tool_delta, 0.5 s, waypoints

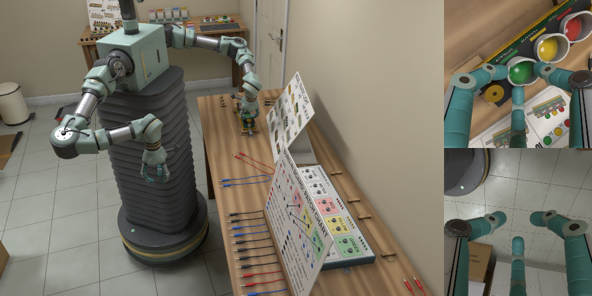R -291 909 1077, -2 100 -1, -9 -1 -100, 35, tips 0 -25 147, 22 13 147, -22 13 147. L 95 936 1587, -6 89 45, -12 -46 88, 33, tips 0 30 147, 19 -12 147, -18 -10 146. Base. Camera 1016, -2 58 81, 100 4 0

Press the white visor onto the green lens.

R500500500500500500499i500500500m500500500 L501498513498501500485t500498500i498504500m502500500 B500500500
